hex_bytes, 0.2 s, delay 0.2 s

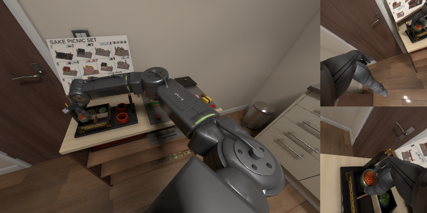R -396 411 376, 0 100 0, -89 0 45, 31, tips 12 10 104, 12 69 105, 5 38 53, -8 35 47, -18 34 43. L -505 167 -36, 0 100 0, 67 0 -74, 81, tips 13 10 103, 18 -89 104, 3 -90 105, -11 -90 102, -24 -88 86. Base. Head -42 43. Camera 1329, 0 68 74, 100 0 0

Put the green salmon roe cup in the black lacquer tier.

7F980A8C9800800800CDB800800800800800800800800800800800800800800800800800800800800800000800800800800800800800800800800800800800800800800800800800800
